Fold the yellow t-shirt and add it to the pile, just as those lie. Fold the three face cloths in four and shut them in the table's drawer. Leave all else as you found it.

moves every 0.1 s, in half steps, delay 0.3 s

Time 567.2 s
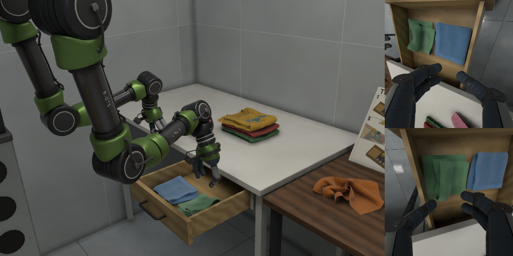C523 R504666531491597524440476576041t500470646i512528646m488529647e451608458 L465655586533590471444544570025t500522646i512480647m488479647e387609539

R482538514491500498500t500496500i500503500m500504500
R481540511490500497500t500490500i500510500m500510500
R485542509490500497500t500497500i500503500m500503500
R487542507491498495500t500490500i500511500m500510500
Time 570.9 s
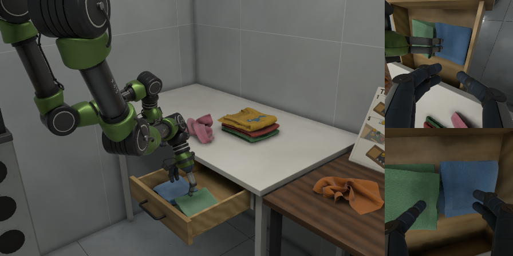C523 R482685555490598518438480576079t500452646i512548647m488548647e453602480 L464655586533590471444544570025t500522646i512480647m488479647e387609539

R510462485t500501500i500497500m500497500
R514468483503502500500t500504500i500497500m500497500
R517470478503502500500t500503500i500497500m500497500
R521472473504500501500t500505500i500496500m500496500
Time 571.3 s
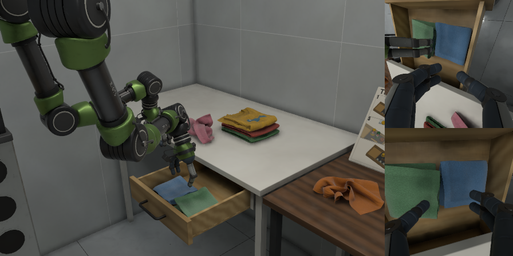C523 R483675554489598519439478576067t500458646i512543647m488543647e452604475 L464655586533590471444544570025t500522646i512480647m488479647e387609539

R524474470504500501500t500510498i500491499m500491499
R527476465504500501500t500503500i500498500m500498500
R531480461t500507499i500494499m500494499
R532482459504502498500t500497501i500501500m500501500
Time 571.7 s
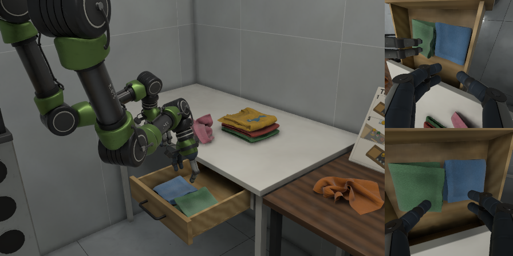C523 R486670551489597521439476576061t500461646i512539647m488539647e452605471 L464655586533590471444544570025t500522646i512480647m488479647e387609539

R531486461t500498500i500499500m500499500
R530488462504500498500t500497501
R527492465503500500500
R525494469i500499500
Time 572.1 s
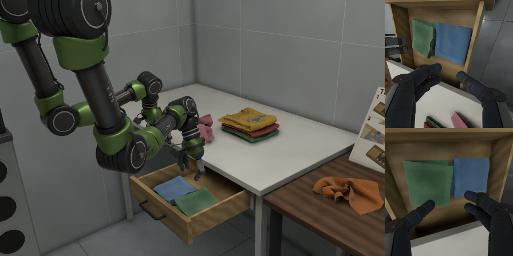C523 R492666544489597524440474575049t500468645i512534646m488534646e452607465 L465655586533590471444544570025t500522646i512480647m488479647e387609539

R522496472t500501500
R519496476503500500500t500505499i500497500m500497500
R515498481t500501499i500500501m500500501
Ri500500501m500499500
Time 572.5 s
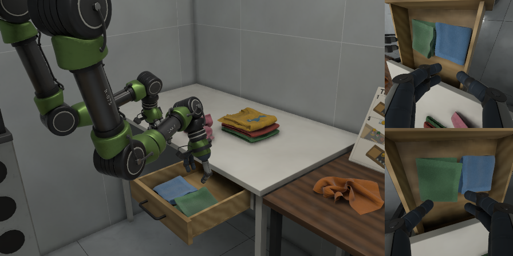C523 R497664538489596526440473575052t500465646i512534646m488534646e451608461 L464655586533590471444544570025t500522646i512480647m488479647e387609539

Rt500498500
hold
hold
R502496494t500501500i500499499 L498500486
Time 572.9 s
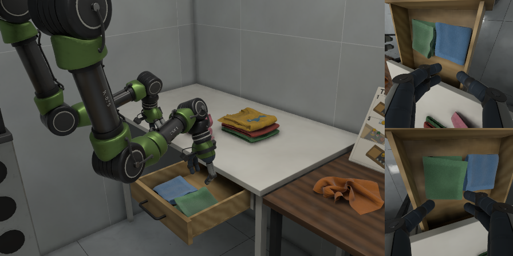C523 R500664535489596527440472575050t500467645i512533647m488533647e451608459 L465655586533590471444544570025t500522646i512480647m488479647e387609539

R505494491502500501500t500502500i500498499m500499500 L498502470
R508490486t500504500i500496499m500497500 L496506453497500500500
R510488485503500502500t500502500i500497500 L496508441497502500500
R512486481505500504500t500504500i500496500m500496500 L497514429497502500500
R513486480505500504500t500511498i500491499m500491499 L496520421497502500500
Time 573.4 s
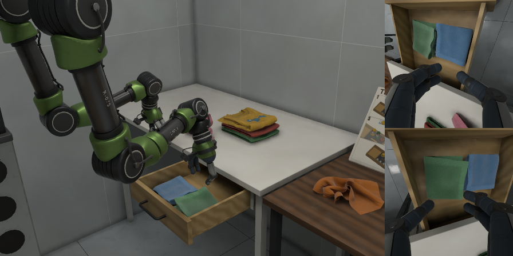C523 R501664534489596527440472575049t500466645i512533647m488532646e451608458 L465656585533590471444544570025t500522646i512480647m488479647e386609538

R515486478505500504500t500502500i500499500m500498500 L495528419494502501500
R515484478505500504500t500507499i500494499m500493499 L495532422494502501500
R515484478505500504500t500498501i500501500m500500501 L494536429494502501500
R515484478505500504500t500501501i500498501m500499501 L493540438494502501500
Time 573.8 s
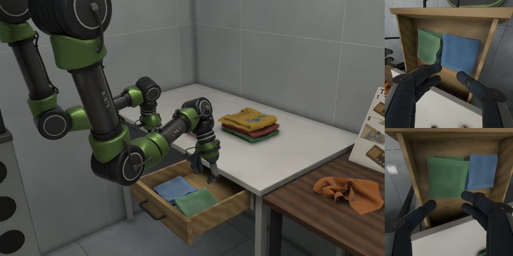C523 R503662531487595529440469574038t500472645i512527646m488528646e451609457 L464658572533589470444544570025t500522646i512480647m488479647e381610534

R516484480505500504500t500502500i500498500m500498500 L492544448494502501500
R515484478t500502501i500498501m500498500 L489548456496502502500
R513484480503500502500t500504499i500497499m500495499 L490548467496502502500
R512486481503500502500t500500501i500499500m500499500 L489552476496502502500
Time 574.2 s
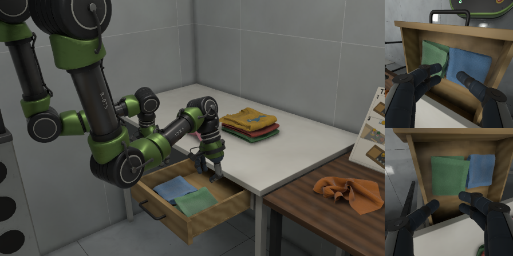C523 R506659527485593532441465573033t500475645i512525646m488525647e451609455 L463665559532589466445546569025t500522646i512480647m488479647e376610531

R511490486503500502500 L487558484
R509492489503500502500 L487566487
L489570491
L494570495
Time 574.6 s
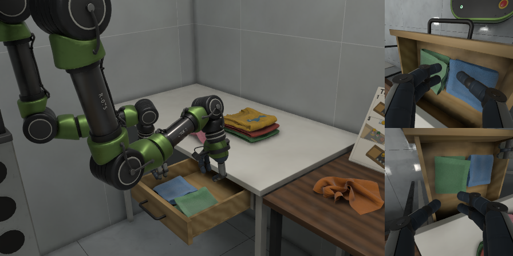C523 R509656524483592534442463572027t500478645i512522646m488521646e451609454 L462674553530588463445547569025t500522646i512480647m488479647e374610530

L497564498
L498554499
L498540499
L500528500
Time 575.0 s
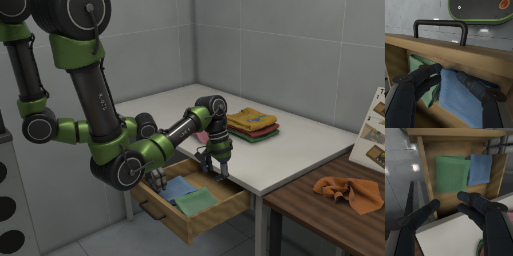C523 R510655523482592535442461572028t500476646i512522646m488522646e451609453 L460686551530588463445548569025t500522646i512480647m488479647e374610530

R498498499 L503516502
L507508508
L514502514
L521498519
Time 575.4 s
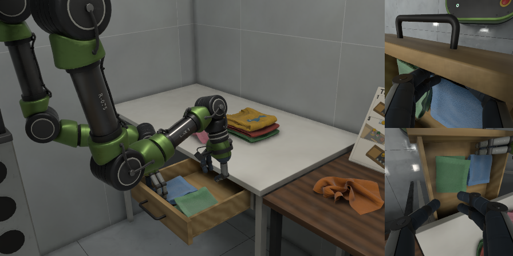C523 R510655523482592535442461572028t500476646i512522646m488522646e451609453 L460695551530588463445548569025t500522646i512480647m488479647e376610531

L528498522
L531498525
L535498527
L535498527
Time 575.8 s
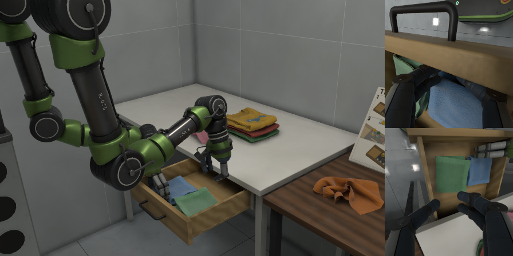C523 R510655523482592535442461572028t500476646i512522646m488522646e451609453 L462696553530588463445548569025t500522646i512480647m488479647e380610532

L535498527
L535498527
L533498529
L533498529
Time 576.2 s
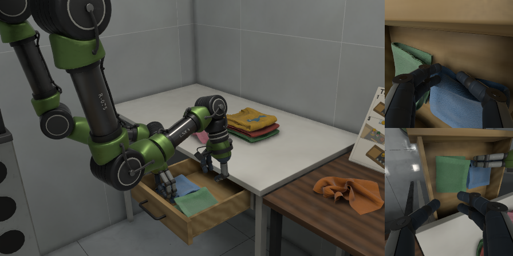C523 R510655523482592535442461572028t500476646i512522646m488522646e451609453 L469696558530588463445548569025t500522646i512480647m488479647e387609535

L536498528
L535498527
L531498525
L527498521
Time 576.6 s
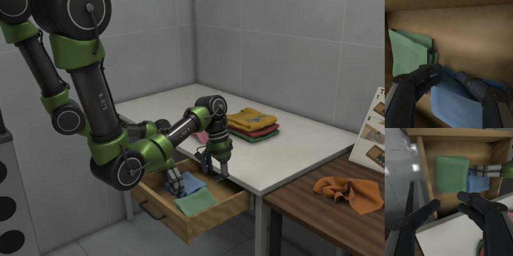C523 R510655523482592535442461572028t500476646i512522646m488522646e451609453 L475696563530588463445548569025t500522646i512480647m488479647e394607539

L520498516
L514498511
L502492504
L492482497
